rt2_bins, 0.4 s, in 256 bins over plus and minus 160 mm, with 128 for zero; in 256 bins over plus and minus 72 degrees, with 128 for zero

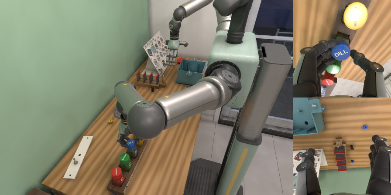R 400 -335 269, 1 0 -100, 0 100 0, 126, tips 0 -75 145, 23 74 147, 0 74 147, -23 74 147. L 425 336 130, 0 0 -100, -96 -28 0, 40, tips 0 27 145, 23 -20 146, 0 -31 147, -23 -22 145. Base. Camera 93 856 859, 33 -73 -60, -93 -37 -5

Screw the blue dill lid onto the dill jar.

0 128 128 128 128 128 128 0 128 128 128 128 128 128 128 128 128 128 128 128 128 128 120 128 128 128 205 128 128 128 128 128 128 128 129 128 128 127 129 128 128 128
